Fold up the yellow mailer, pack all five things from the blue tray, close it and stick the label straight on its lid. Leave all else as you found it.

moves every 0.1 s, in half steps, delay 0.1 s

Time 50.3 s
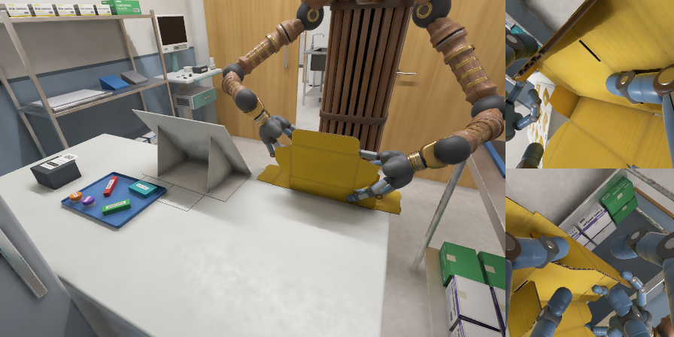C531 R539619470566574489569434472066t500457679i543500679m500543679r457500679e476563583 L584627431426558534553581475114t500536678i583503682m500403679r418507678e715583474

R526492435t500500499e512492434 Lt500496501i494500500
R546494447e514496442 Lt500495501i492501500
R561498468e515504458 Lt500499502
R568502488e515510476 Lt500505501
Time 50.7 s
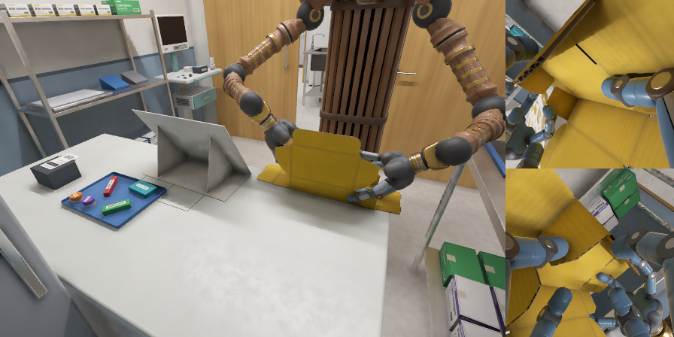C531 R546618457566574489570434472067t500456679i543500679m500543679r457500679e478561568 L585628430426558534553581475107t500530679i582502681m500403679r418503679e716584475

R564504508e512514494 Lt500511501
R553504522t500501500
R529502517t500502500
R506498504 Lt500504500
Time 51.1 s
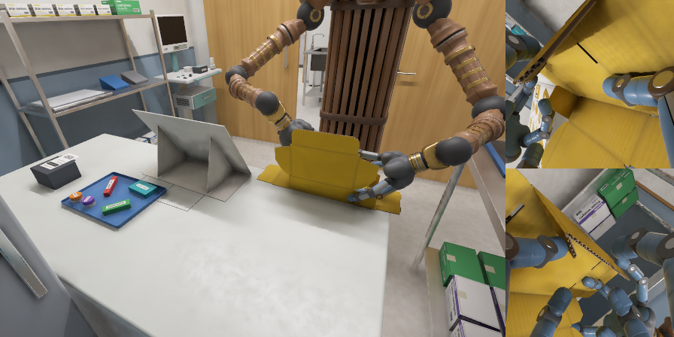C531 R558619459566575488570434472067t500457679i543500679m500543679r457500679e480564566 L584628430426558534552581475110t500533679i581504681m500403679r419505678e716584474

R482476493498502500500 Lt500505500
R458454485492504502500 Lt500507500
R440450496484508508500e473474535 Lt500511501
R432462516477512517500e466474567 Lt500515503
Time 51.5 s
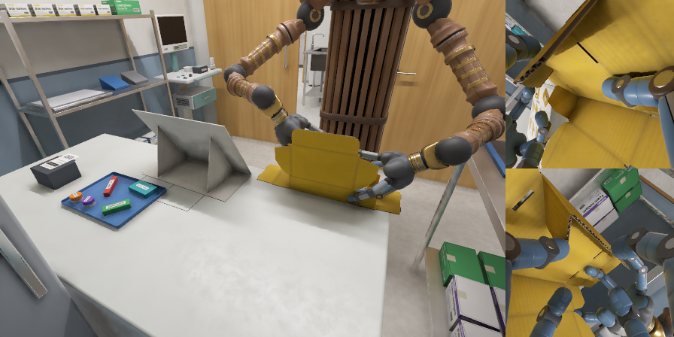C531 R552613457564575483570434473065t500458679i543500679m500543679r457500679e479562568 L584628430426558534553581475108t500531677i581505681m500403679r419505678e716584474

R433486542471518527500t500499500e455460601 Lt500519504
R438510564467522533500e456454625
R446520574465522533500e478480639
R450520572467520531500
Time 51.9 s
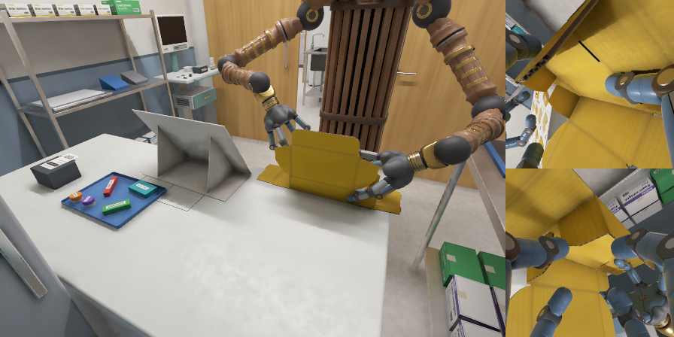C531 R537612466543580458580444477066t500457679i543500679m500543679r457500679e470554589 L584628431426558534553581475113t500536679i581506681m500403679r419507678e715584474

R452520566469520531500
R454520561469520531500e542538629
R456520557471520531500e540522619
R460518553473518527500e547522605
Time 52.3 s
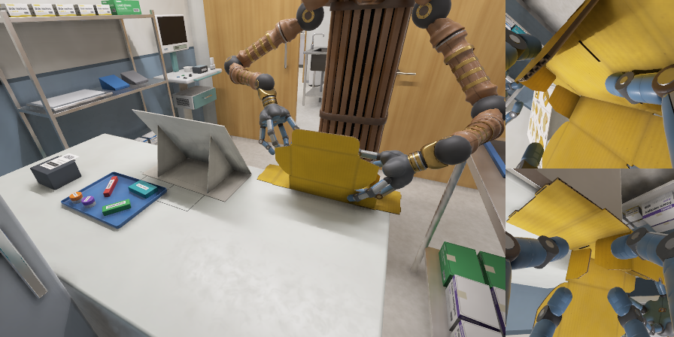C531 R526615478521575437587456476066t500457679i543500679m500543679r457500679e475559620 L584628431426558534553581475113t500536679i581506681m500403679r419507678e715584474

R465516545477516523500e563538596
R477510531485512516500
R492504512
hold
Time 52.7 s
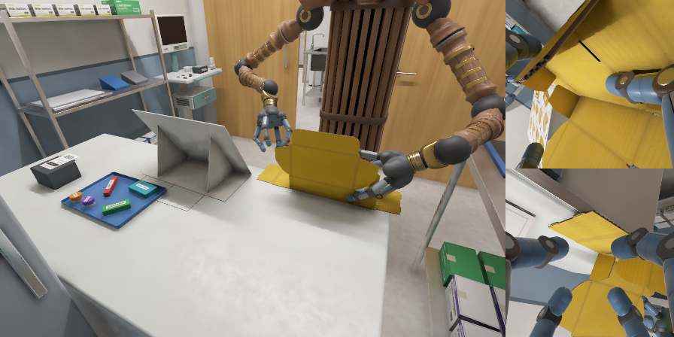C531 R518618488500564423590467473066t500457679i543500679m500543679r457500679e486565640 L584627431426558534552581475113t500536679i581506681m500403679r419507678e715584474

hold
R502500500500500502500
R502498500
hold
